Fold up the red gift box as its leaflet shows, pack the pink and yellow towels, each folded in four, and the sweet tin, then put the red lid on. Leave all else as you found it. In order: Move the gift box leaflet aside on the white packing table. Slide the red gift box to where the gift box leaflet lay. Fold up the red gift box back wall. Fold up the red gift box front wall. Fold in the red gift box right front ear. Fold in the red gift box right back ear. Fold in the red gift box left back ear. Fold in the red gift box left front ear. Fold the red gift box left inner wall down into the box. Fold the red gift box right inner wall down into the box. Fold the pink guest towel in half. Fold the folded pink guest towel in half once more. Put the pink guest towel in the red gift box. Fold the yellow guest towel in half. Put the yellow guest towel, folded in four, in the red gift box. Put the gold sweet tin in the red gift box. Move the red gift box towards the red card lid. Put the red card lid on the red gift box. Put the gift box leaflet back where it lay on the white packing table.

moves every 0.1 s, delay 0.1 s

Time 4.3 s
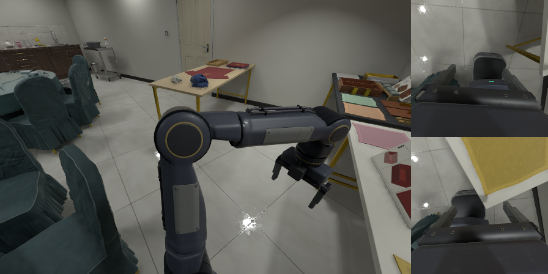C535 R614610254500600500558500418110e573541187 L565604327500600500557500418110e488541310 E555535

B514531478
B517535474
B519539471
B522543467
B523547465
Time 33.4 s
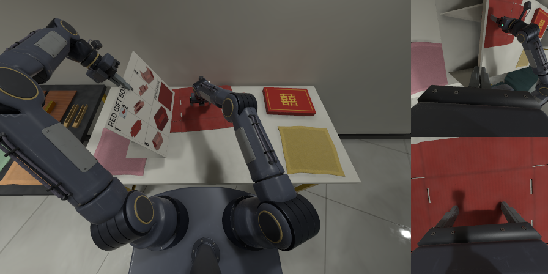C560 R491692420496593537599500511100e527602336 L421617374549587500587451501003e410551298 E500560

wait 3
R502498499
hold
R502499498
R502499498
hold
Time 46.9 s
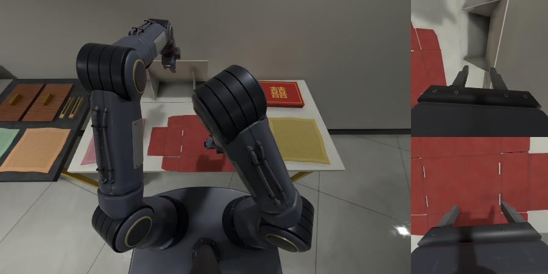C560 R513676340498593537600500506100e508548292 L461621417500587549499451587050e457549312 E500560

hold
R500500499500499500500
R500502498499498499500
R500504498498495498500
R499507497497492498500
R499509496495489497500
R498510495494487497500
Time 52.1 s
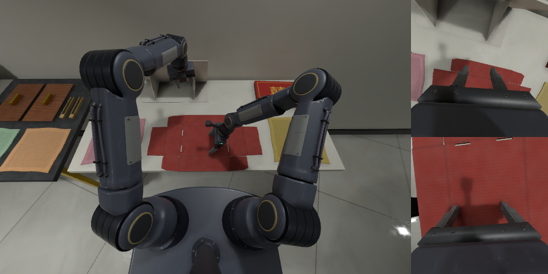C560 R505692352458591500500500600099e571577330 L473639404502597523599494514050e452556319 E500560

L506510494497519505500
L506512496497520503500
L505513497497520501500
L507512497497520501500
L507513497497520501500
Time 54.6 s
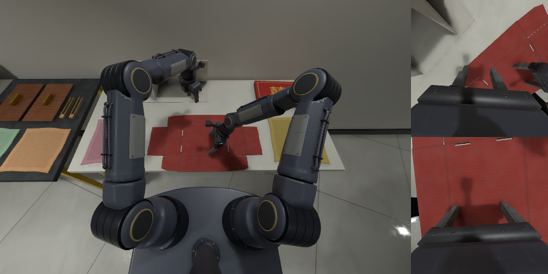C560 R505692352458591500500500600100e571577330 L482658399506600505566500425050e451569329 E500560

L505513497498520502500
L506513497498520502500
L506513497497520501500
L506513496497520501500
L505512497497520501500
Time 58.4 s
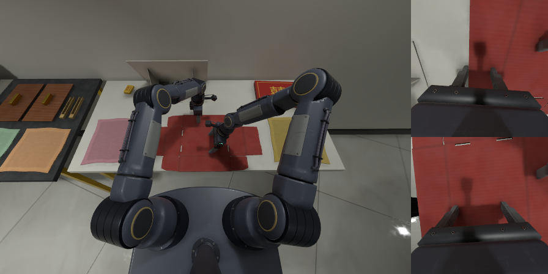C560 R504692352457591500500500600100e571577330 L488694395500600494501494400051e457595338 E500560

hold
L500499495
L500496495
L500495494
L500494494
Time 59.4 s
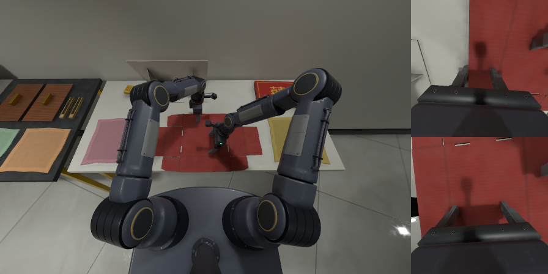C560 R504692351457591500499500600100e571576330 L488690393500600494501494400051e456592337 E500560

L501491495
L500491497
L500492497
hold
L500498499
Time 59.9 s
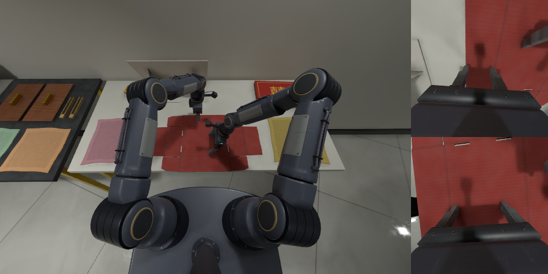C560 R504692352458591500499500600100e571577330 L488686392500600493501493400050e455588336 E500560

hold
hold
R500510499 L504503502
L509507506
R500511499 L512509507
L511509508
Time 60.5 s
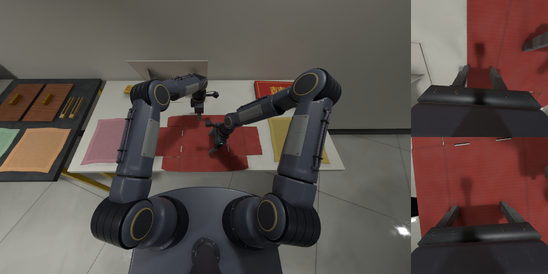C560 R504692352457591500499500600100e571577330 L491687393500600493501493400050e457590337 E500560

L510509507
L510509507
L507508504
L503508502
L500508500
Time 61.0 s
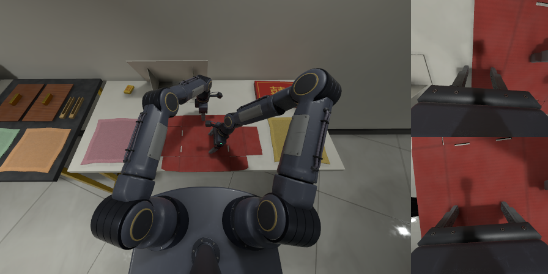C560 R504692352457590500499500600100e571577330 L495692396500600493501493400050e462599338 E500560

L499508499
L499505498
L499502496
L499502494
L499502492
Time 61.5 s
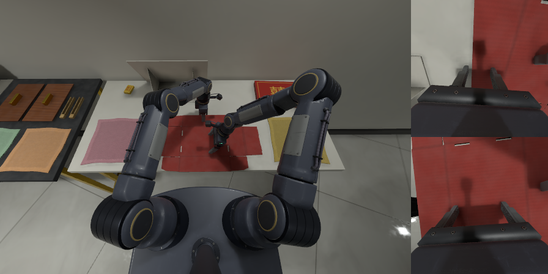C560 R504692352457590500499500600100e571577330 L495694396500600494501494400050e463600338 E500560

L499502492
L500502491
L500502491
L500502491
L500501490
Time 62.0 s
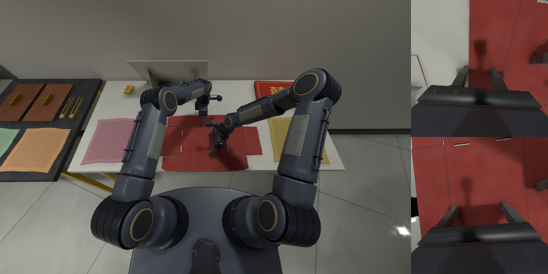C560 R504692351457590500499500600100e571577330 L495694394500600495501495400051e462597338 E500560

L500501489
hold
hold
hold
L501500491
L501499491
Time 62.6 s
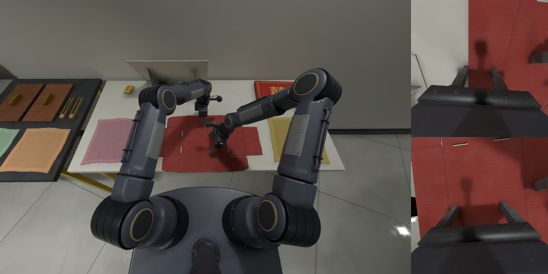C560 R505692351457591500499500600099e571577329 L495694393500600495501495400052e461595337 E500560

L501499492
L501499492
L501499492
L501498492
hold
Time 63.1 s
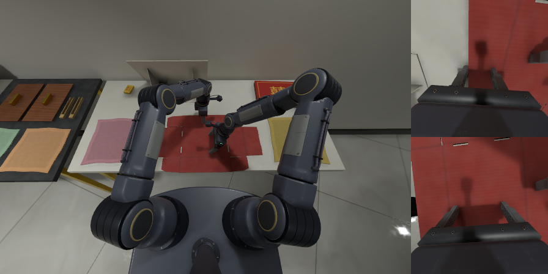C560 R504692351457591500499500600099e571577329 L495693393500600495501495400052e461594337 E500560

hold
hold
L501499491
L501497491
L501496490
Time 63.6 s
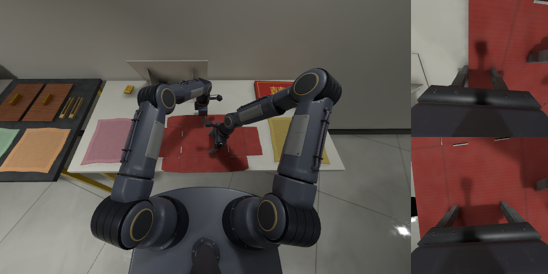C560 R504692351457591500499500600099e571577329 L495692393500600495501495400052e461594337 E500560

L501495491
L501493491
L501493491
L501493491
L501492490
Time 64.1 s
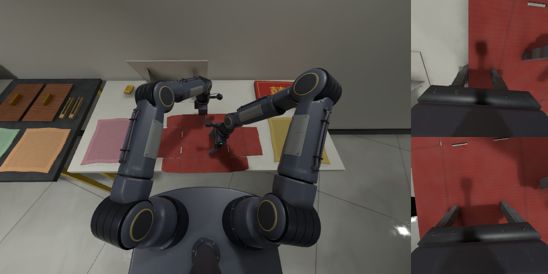C560 R505692351458591500499500600099e571576329 L495689392500600495501495400052e460591336 E500560

L501492490
L501493489
L501494489
L501495490
L501498491
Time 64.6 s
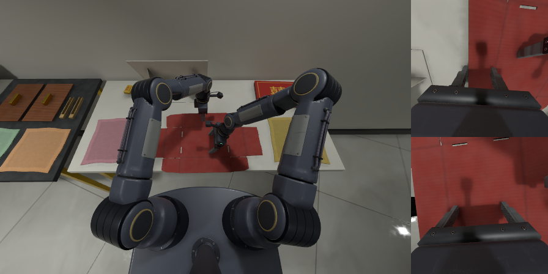C560 R505692351458591500499500600099e571577330 L495685391500600495501495400051e459587335 E500560

hold
hold
hold
L501498490
L501494488
L501492486
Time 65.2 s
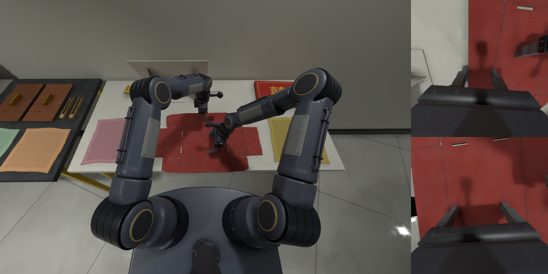C560 R505692351458591500499500600099e571577330 L495683390500600495501495400052e459585335 E500560

L501493485
L500490492
L500491492
L500492491
L499493491
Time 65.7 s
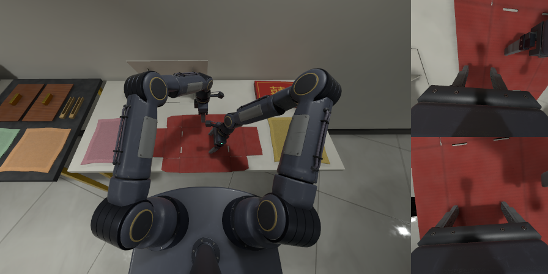C560 R505692352458591500499500600099e571577330 L495679385500600493501493400050e458580334 E500560

L499494490
L499494490
L497494489
L494494489500500499500
L493498488500500495500
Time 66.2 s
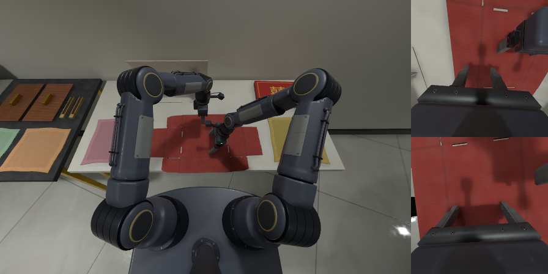C560 R504692352458591500499500600099e571577330 L495676380500600493501493400050e456575331 E500560

L492502487500500491500
L492504487500500488500
L492503488500500488500
L494503489500500492500
L495503490
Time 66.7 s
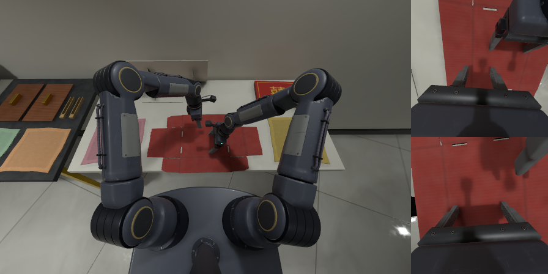C560 R505692352458591500499500600099e571577330 L491677374516598493500493400050e444571330 E500560

L496502490
L497502490
L497502490
L496502492
L497501494
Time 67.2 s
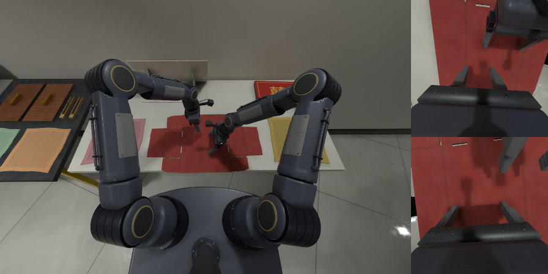C560 R505692352458591500499500600099e571577330 L490678369517598493499493400050e441569328 E500560

hold
L500500499
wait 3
L500500506
L500500511
L500500515
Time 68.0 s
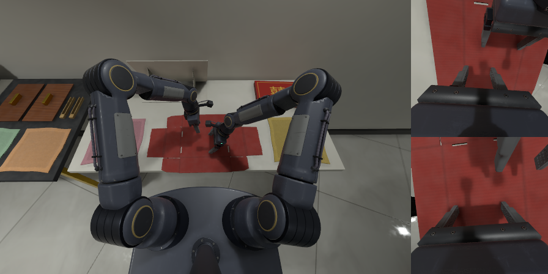C560 R505692352458591500499500600099e571577330 L489678369517598493499493400050e441569328 E500560

L499500514
L499500514
L499499513
L500499509500500500500
hold
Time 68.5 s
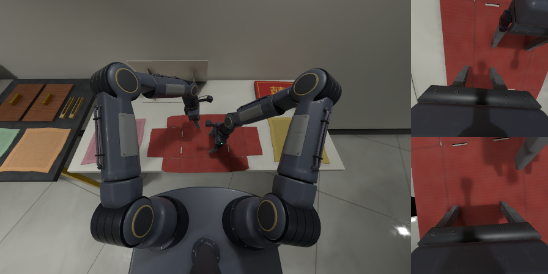C560 R505692352458591500499500600099e571577330 L489678376517598493499493400050e441573330 E500560

hold
hold
R499501499 L500504509500500500540
R499494498500500500470 L500508518
R499492495 L500511522
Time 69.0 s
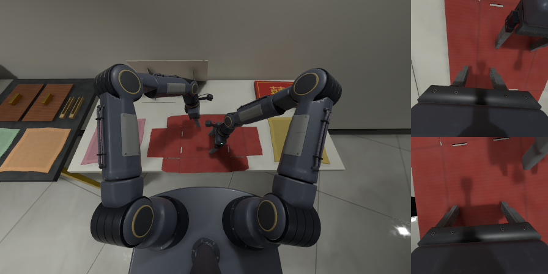C560 R505692351458591499499500600100e571576330 L489679379517598493499493400050e442574331 E500560

R500494491 L501510520
R500498488 L501510520
R500499488 L501510519
R500499489 L500511512
R500500490 L500511504
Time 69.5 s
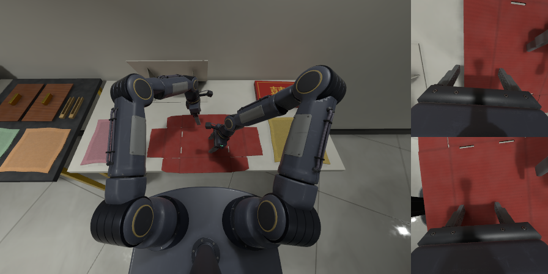C560 R505690347458591500499500600069e571573328 L490685389517598492499492400090e445585335 E500560

R500503493 L500511500
R500506497 L499511499
R500508499 L499511499
R500508499 L500510499
R500508499 L500507497
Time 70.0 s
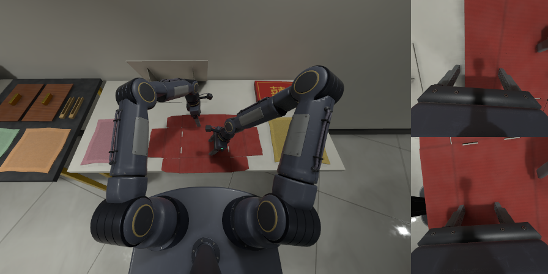C560 R505692345458591500499500600069e570574328 L490691390517598493499493400090e446590337 E500560

R500510499 L500503494
R500511499 L499500493
L500499494
hold
L500500498
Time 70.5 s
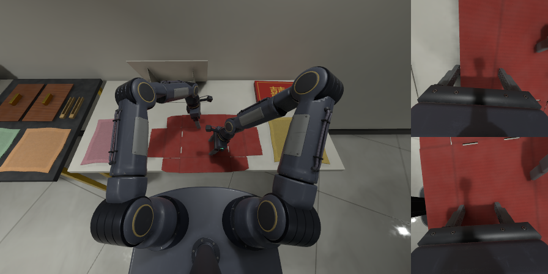C560 R505692345457590500499500600069e570575329 L490692388517598493499493400090e446590337 E500560

hold
hold
L499499496
L499498493
L499497493
L499495493
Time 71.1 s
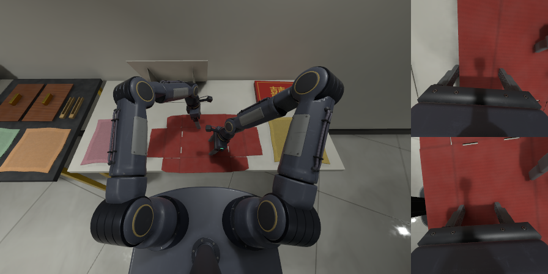C560 R505692345457590500499500600069e570575329 L490691387518598494500494400091e445588337 E500560

L499493492
L499492492
L499491491
L500490490
L499490489
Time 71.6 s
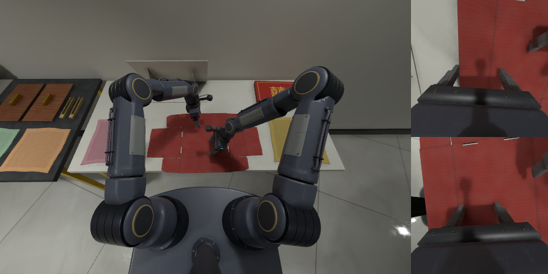C560 R504692345457590500499500600069e570575329 L490687386518598495500495400091e445585335 E500560

L499490488
L499490487
R500511500500501499500 L500490487
L500491486
L500492485
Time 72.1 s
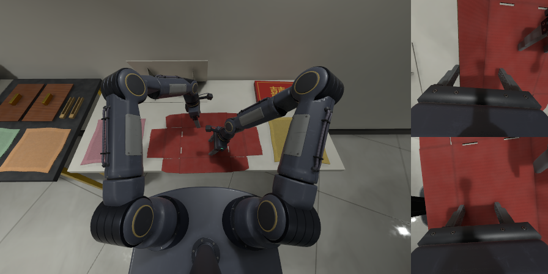C560 R505692345457590499499500600069e570575329 L489682382518598495500494400091e443579333 E500560

L500493485
L500494485
L500495485
L500497485
L500499482
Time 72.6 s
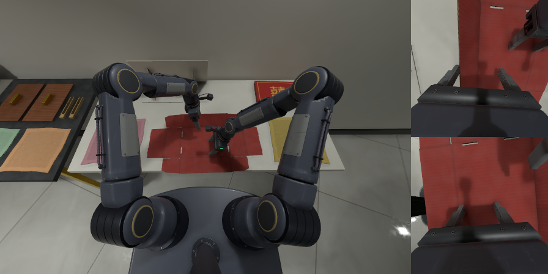C560 R505692345457590499499500600069e570575329 L490678378518598495500495400091e442573331 E500560

L500501479
L500501477
L500502478
L500501486
L500501493
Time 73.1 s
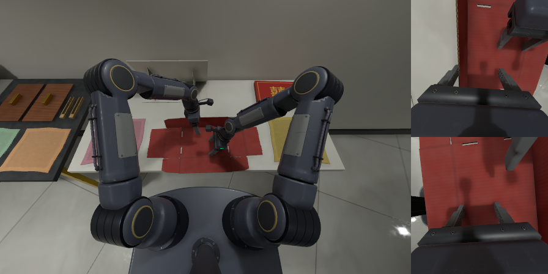C560 R505692345457590499499500600069e570575329 L490677369517598494500494400090e441568328 E500560

hold
hold
L500499491
L500498485
L500499483
L500500485
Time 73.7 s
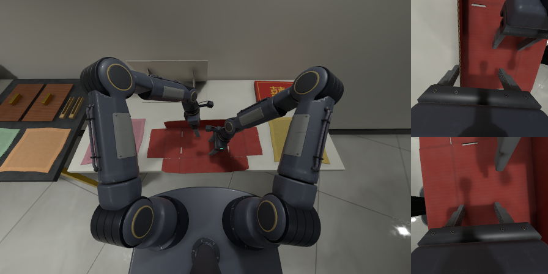C560 R505692345457590499499500600069e570575329 L490677365517598493500493400090e441567327 E500560

L500502487
L500503487
L500504487
L500505487
L500506488
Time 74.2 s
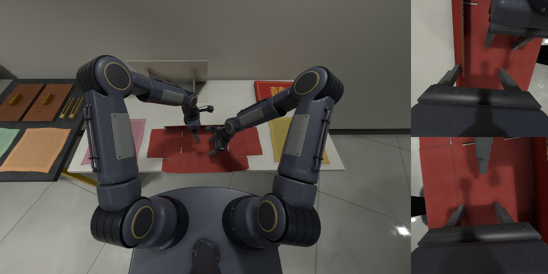C560 R505692345457590499499500600069e570575329 L490679360517598493499493400090e441565325 E500560

L499506489
L499505492
hold
hold
hold
L500496505
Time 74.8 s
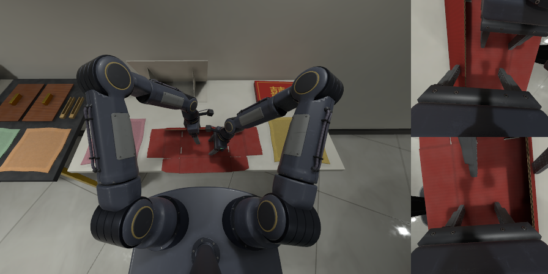C560 R505692345457590499499500600069e570575329 L490680357517598494499494400090e441564325 E500560

L500492512
L500491517
L500494517
L500496519
L500498519
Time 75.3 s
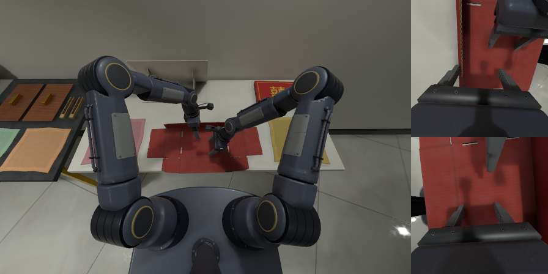C560 R505692345457590499499500600069e570575329 L490677364517598493499493400090e441566326 E500560

L500500519
L500502517
L500502510
hold
hold
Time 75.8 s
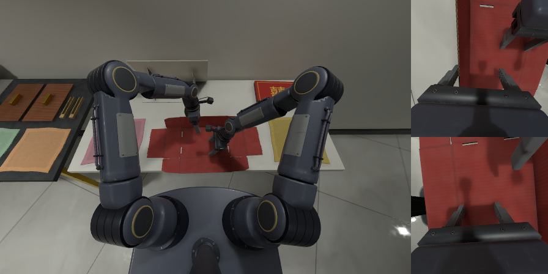C560 R505692345457590499499500600069e570575329 L490678372517598493499493400090e441570329 E500560

L499501504
L499503508
L500504511
L500504511
L500504510
L499503509
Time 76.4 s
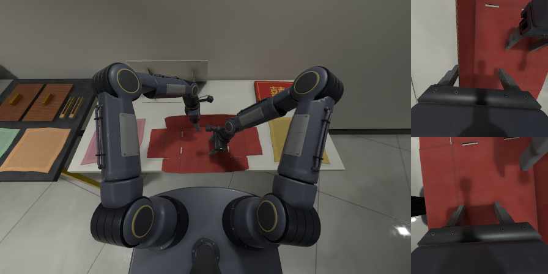C560 R505692345457590499499500600069e570575329 L490679376517598493499493400090e442573331 E500560

L500502506
hold
hold
L500499500
L500498498
L500495489
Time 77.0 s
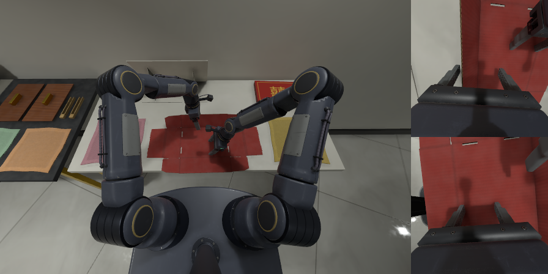C560 R505692345457590499499500600069e570575329 L489680378517598493499493400090e442576332 E500560

L500493478
L499492473
L499493472
L499498474
L500502475
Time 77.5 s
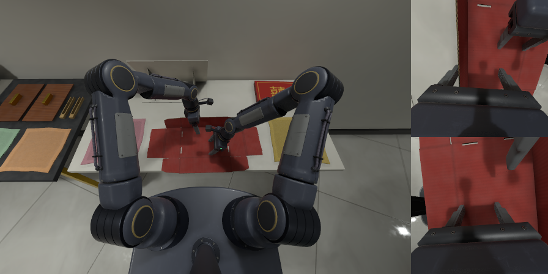C560 R505692345457590499499500600069e570575329 L489677369517598493499493400090e441568328 E500560

L500506476
L500508479
L500511481
L500513483
L500514486
